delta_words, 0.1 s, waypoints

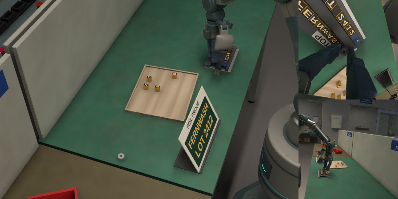R 243 1178 1421, 6 97 -23, 25 -24 -94, 22. Base. Camera 1225, -2 70 71, 100 3 0

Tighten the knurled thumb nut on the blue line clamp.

R left 7 away 1 cw 40 close 10 B501501500
